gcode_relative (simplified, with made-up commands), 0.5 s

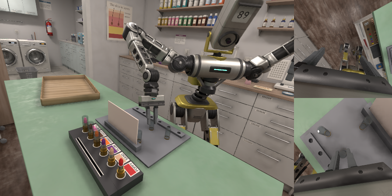R 297 -365 48, 33 9 -94, 27 -96 0, 21. L 337 222 305, 0 0 -100, 0 -100 0, 110. Base. Camera 884 -457 398, -92 9 -37, 6 99 9

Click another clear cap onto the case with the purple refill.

T1 G91 G1 X6.3 Y-6.3 Z70.1 A-0.3 B0.4 C-0.8 S0.1
